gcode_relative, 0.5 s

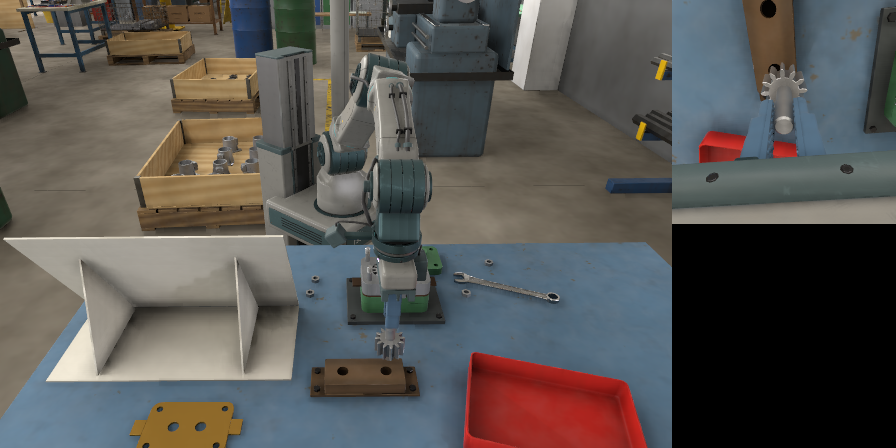R 529 -428 140, 0 0 -100, -66 75 0, 16. Base. Camera 837 -902 635, -57 64 -51, 75 66 -1

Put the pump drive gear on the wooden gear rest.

G91 G1 X5.5 Y-10.2 Z-5.7 A0.0 B0.0 C0.0 S0.1
